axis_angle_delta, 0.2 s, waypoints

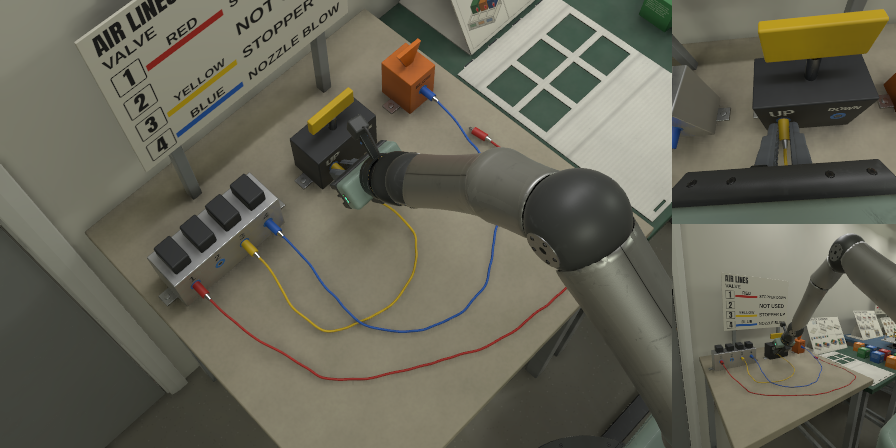R -19 -695 894, -2 -69 -72, -100 3 0, 13. Base. Camera 403 -187 2026, -27 -35 -89, -70 71 -7

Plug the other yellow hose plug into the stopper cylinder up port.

position: 0.0 0.1 0.0; rotation: -0.92 0.14 0.37 0.3; gripper: 0.0
base: 0.0 0.0 0.0
